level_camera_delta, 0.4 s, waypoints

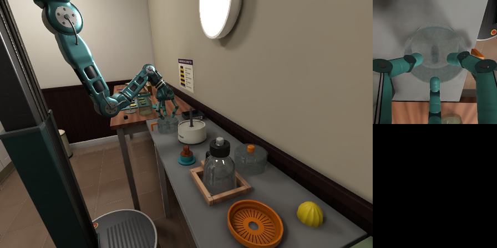R -125 327 922, 0 100 0, -99 1 16, 45, tips 0 -31 152, 26 15 152, -27 15 152. Base. Camera 413, -2 38 92, 100 6 0

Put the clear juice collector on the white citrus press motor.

R500509500500500500497t500502500i498499500m502499500
